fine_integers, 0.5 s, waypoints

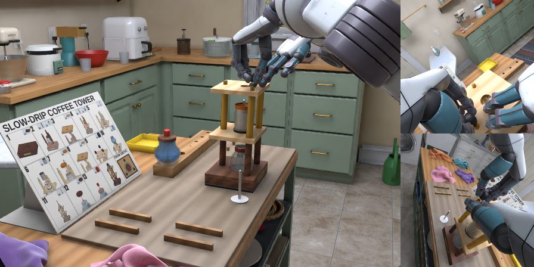R 533 71 304, -4 -7 -100, 59 80 -8, 35, tips 72 128 92, 38 177 120, 6 189 126. L 616 212 348, 1 0 -100, -100 7 -1, 6, tips 18 -37 152, 35 -68 155, 8 -58 152. Base. Camera 158 1355 559, 45 -84 -30, -88 -47 0
53267,7123,30413,-9768,-29708,1239,3451,7203,12790,9173,3763,17693,11974,605,18868,12619,61572,21167,34787,-21414,22898,-133,580,1825,-3702,15246,3519,-6813,15547,836,-5830,15190,0,0,0

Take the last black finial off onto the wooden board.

53717,7283,33867,-9733,-29209,2570,2299,7199,12789,9180,3721,17715,11951,667,16660,14572,62583,24709,35592,-21247,23141,-106,1,2808,-5570,14686,3030,-5098,14842,836,-5730,15190,-14,13,-1
